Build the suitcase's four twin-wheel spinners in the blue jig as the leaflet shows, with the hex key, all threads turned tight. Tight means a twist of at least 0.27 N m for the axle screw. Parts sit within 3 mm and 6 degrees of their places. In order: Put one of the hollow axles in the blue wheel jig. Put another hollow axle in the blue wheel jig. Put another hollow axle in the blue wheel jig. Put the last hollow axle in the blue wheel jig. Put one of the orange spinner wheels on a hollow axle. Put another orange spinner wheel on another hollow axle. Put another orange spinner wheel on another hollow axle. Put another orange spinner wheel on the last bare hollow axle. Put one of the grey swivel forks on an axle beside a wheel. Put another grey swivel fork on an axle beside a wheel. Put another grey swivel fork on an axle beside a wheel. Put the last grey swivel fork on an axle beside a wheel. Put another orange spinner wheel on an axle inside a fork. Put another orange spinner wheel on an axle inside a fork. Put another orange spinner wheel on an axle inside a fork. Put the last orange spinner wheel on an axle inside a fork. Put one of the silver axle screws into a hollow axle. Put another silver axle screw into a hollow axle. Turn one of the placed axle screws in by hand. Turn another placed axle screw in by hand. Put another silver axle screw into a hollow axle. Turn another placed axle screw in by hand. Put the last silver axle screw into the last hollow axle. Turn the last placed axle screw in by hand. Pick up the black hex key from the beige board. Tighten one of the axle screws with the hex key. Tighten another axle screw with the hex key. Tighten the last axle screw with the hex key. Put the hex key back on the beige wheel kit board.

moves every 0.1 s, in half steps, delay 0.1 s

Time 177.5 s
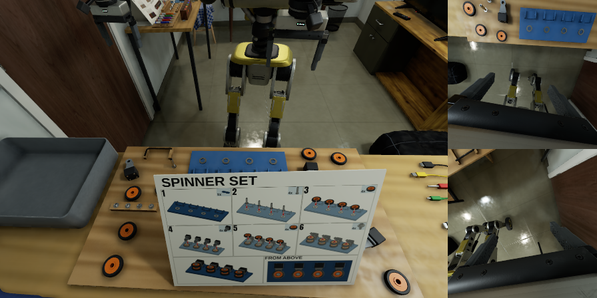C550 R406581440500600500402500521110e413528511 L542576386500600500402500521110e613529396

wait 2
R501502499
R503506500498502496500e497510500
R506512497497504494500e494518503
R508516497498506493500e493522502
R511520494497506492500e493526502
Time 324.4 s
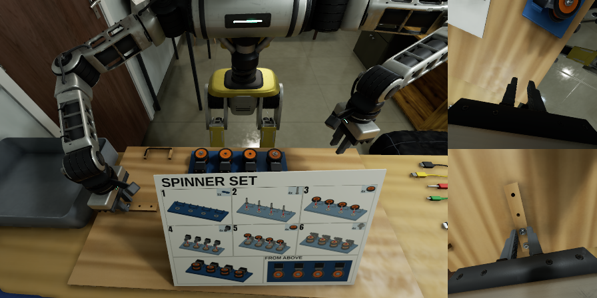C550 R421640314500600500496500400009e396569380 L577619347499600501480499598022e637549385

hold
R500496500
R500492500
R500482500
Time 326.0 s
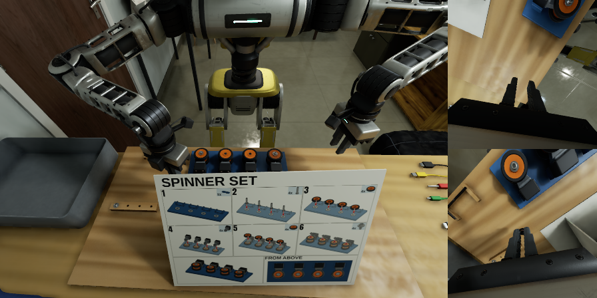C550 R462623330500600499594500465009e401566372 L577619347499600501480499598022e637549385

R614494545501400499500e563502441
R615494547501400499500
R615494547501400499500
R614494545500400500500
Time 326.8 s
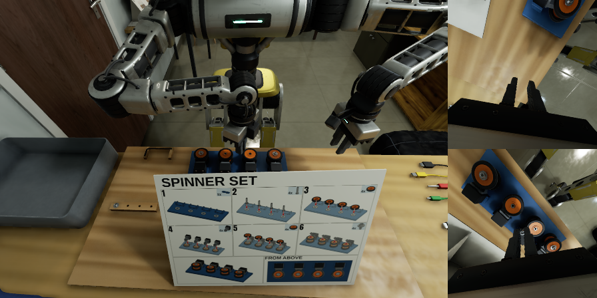C550 R509621350500600500548500588009e434567349 L577619347499600501480499598022e637549385

R530514512500472500500
R513510504
R503506503501498499500
R500502500
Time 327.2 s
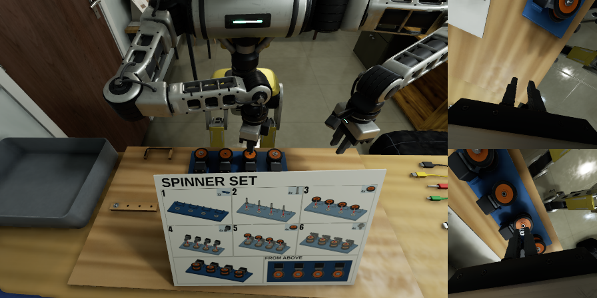C550 R515624352500600500531500595009e443568347 L577619347499600501480499598022e637549385

R500500500500500500500
hold
hold
hold
R500504500
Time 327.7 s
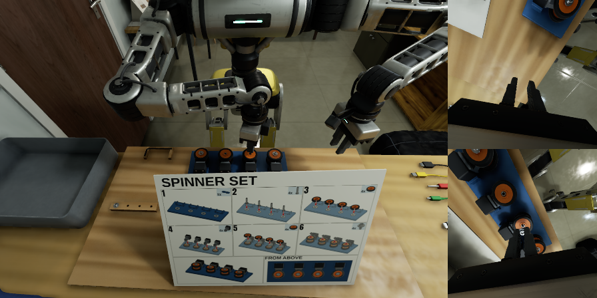C550 R515624352500600500531500595009e443568347 L577619347499600501480499598022e637549385

R499506501
R500510503
R500510503
R499510501499498501500
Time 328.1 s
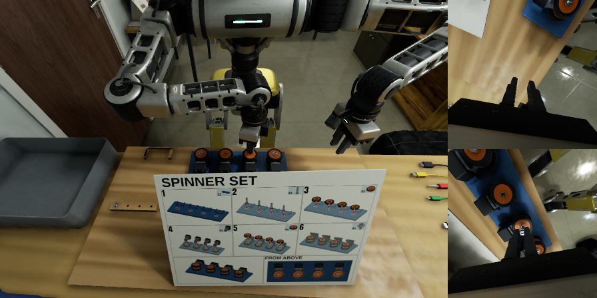C550 R515625352500600500531500595009e443569347 L577619347499600501480499598022e637549385

R500510500
R500512500500500500500
R500512500
R500510500
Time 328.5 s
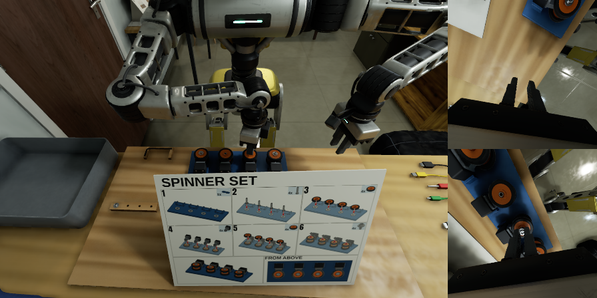C550 R515628352500600500530500595009e443570347 L577619347499600501480499598022e637549385

R500508500
R500508500
R500500500
hold
hold
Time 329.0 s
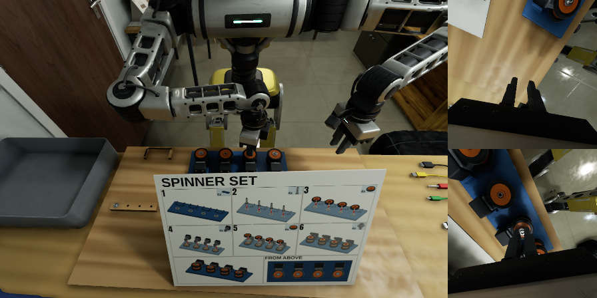C550 R515629352500600500530500595009e443571347 L577619347499600501480499598022e637549385

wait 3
R500500500500504500500
R500500500500532500500
R500500500500564500500
R499500499500590500500
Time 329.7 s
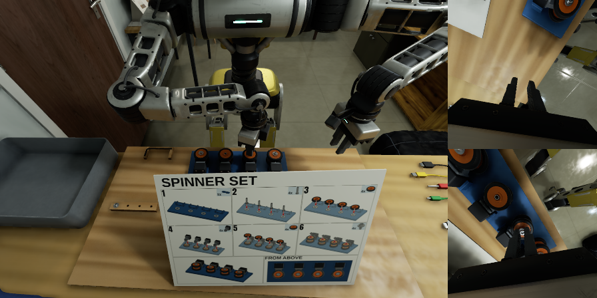C550 R515629353500600500545500589009e443571348 L577619347499600501480499598022e637549385

R499500499500606500500
R499500499500612500500
R500500500500614500500
R500500500500614500500
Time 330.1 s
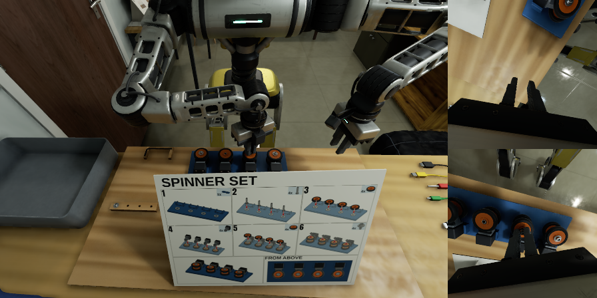C550 R515629352500600500594500533009e442576349 L577619347499600501480499598022e637549385

R500500500500614500500
R500500500500614500500
R500500500500614500500
R500500500500614500500e502520510
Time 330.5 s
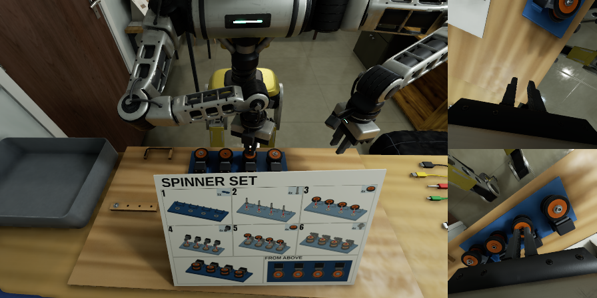C550 R514629352500600500587500452009e443582352 L577619347499600501480499598022e637549385

R500500500500616500500e499508504
R500502500500616500500e499502501
R500502500500614500500e497500500
R500500500500614500500e499500499
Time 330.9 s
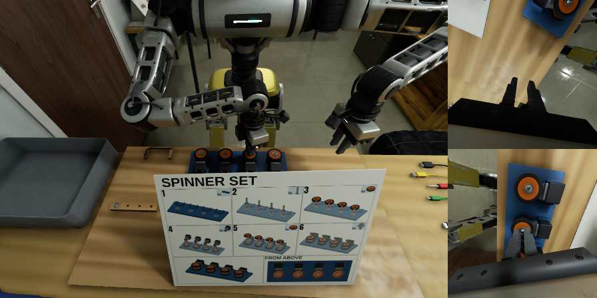C550 R514629352500600500522500402009e443585353 L577619347499600501480499598022e637549385

R500500500500614500500e499500499
R501500501500614500500e500500500
R501500501500614500500e499500501
R501502501499616499500e500500500
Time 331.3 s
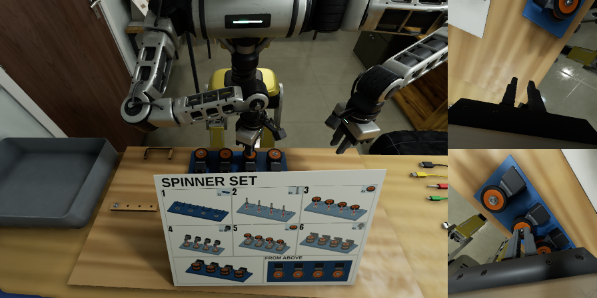C550 R514629353500600500442500418009e443585353 L577619347499600501480499598022e637549385

R500502500499616499500e500500500
R500500500501614499500e500502500
R500500500501614499500e501502501
R500502500500614500500e500500500
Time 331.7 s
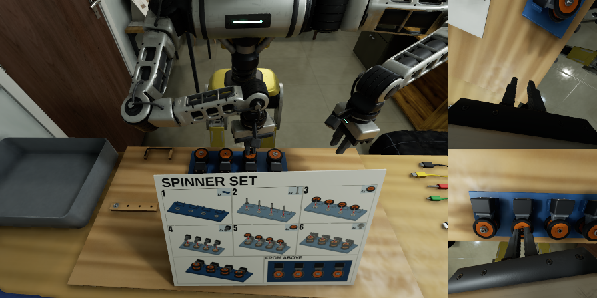C550 R515629353500600500401500489009e443585353 L577619347499600501480499598022e637549385

R500502500500614500500e501498499
R501502499501616499500
R501502499501614499500
R500502500500600500500
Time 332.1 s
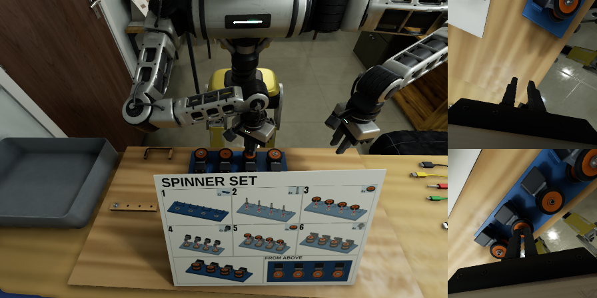C550 R515629353500600500419500559009e443586353 L577619347499600501480499598022e637550385

R500502500500580500500e505520513
R500500500500548500500
hold
hold
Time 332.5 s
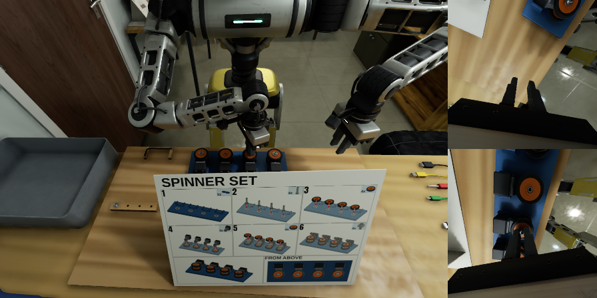C550 R515629353500600500466500594009e444590356 L577619347499600501480499598022e637549385

hold
R500500500500500500513 L500500500500500500497
hold
R500502500
hold
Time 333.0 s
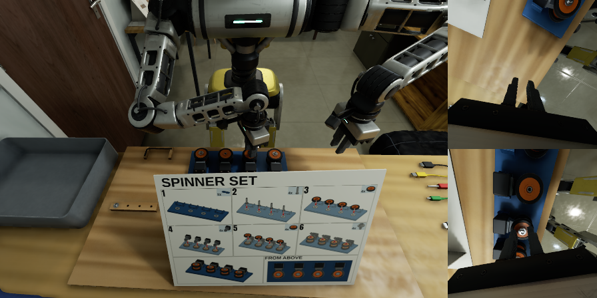C550 R515629353500600500466500594022e444591356 L577619347499600501480499598019e637549385

R500498500 L497500500
R500492500 L493500502500502500500
R494482497500496500500 L485500502500506500500
R484474494500488500500e485478489 L475502501500510500500
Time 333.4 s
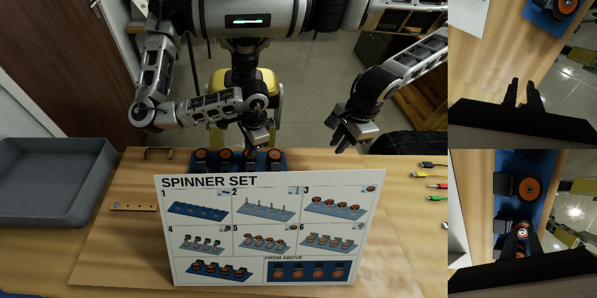C550 R515629353500600500466500594022e444591356 L577619347499600501480499598019e637549384

R463474484500472500500e460456485 L462502503500512500500
R437482477500450500500e430448493 L452502505500516500500
R410492468500432500500 L441502505500520500500
R392504460500418500500 L432504505500522500500
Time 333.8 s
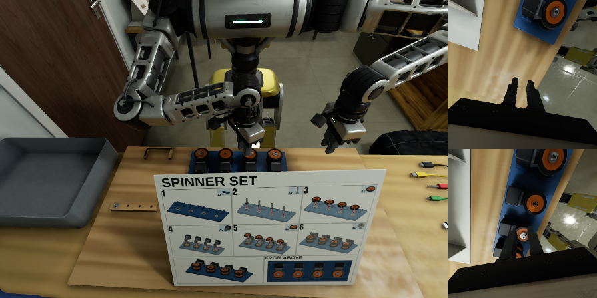C550 R507624349500600500447500585022e436583354 L569620348500600501490499599019e633549377

R382512456500408500500 L425506507499524501500
R379514457500404500500 L424504506499526501500
R382514456500406500500 L425504507500526500500e438500434
R385512456500410500500 L428504507500524500500e438496440
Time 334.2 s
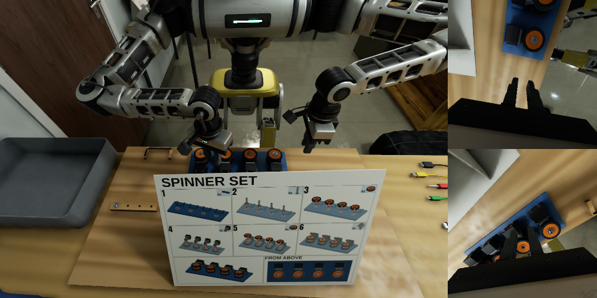C550 R483626341501600500407501536022e414575362 L554621349499600500507500600019e623549363

R387512458499412501500e440474553 L429504506499524501500e434498447
R388512459499412501500 L428504507499524501500
R385514459499410501500 L428504507500524500500
R385512456500408500500 L428502507500524500500
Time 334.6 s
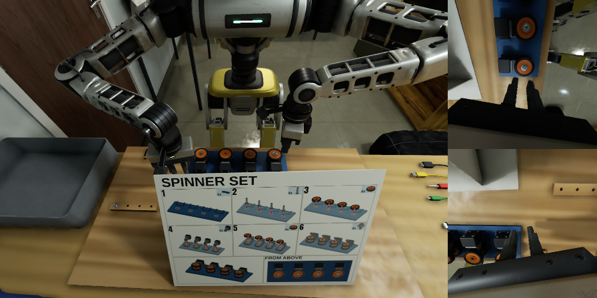C550 R459628332501600500404501472022e400570374 L538622351500600500525500597019e608549351

R387514458500408500500 L431504507500524500500
R387514458499410501500 L438504505499522501500
R387512458499410501500 L445504504499520501500
R395510460499416501500 L453502503500516500500
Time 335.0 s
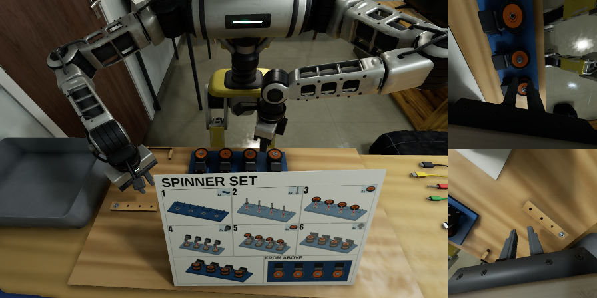C550 R437631324501600500435501424022e394566382 L525622352500600500540500592019e593551343

R408510467499428501500 L465502503500512500500
R435508476499448501500 L476502502500508500500
R461504486499466501500 L486500501
R484502494 L494500500500502500500
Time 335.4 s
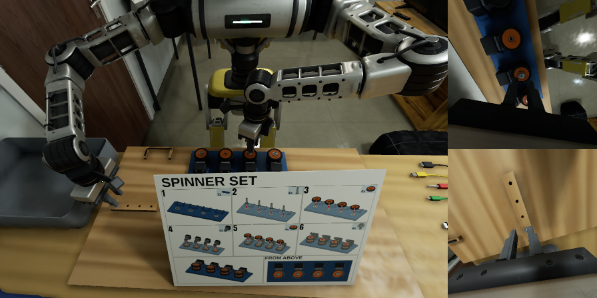C550 R415633315501600500489500401022e393565383 L516623353500600500550500586019e585552341

R494500497500494500500 L499500501
hold
hold
hold
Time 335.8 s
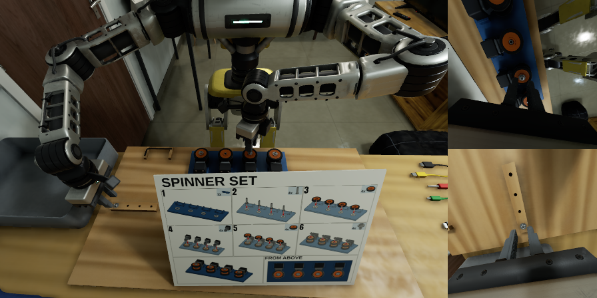C550 R412633314501600500497500400022e393565383 L515623353500600500551500586019e584552340

R503504500 L500504500501498501500
R501508499 L500508500501496501500
R501516499499502501500 L500512500500494500500e499498499
R500520500e503500494 L499516499499492501500
R500524500 L499520499499494501500
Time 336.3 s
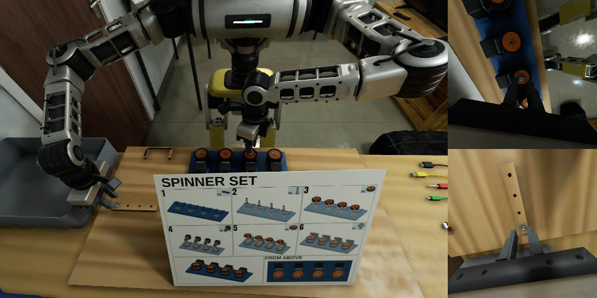C550 R413635314501600500496500400022e393566382 L515624353500600501549500587019e584552340

R500520497 L500522500
R500518500501500501500 L500518500
R500508500 L499510499
R500504500
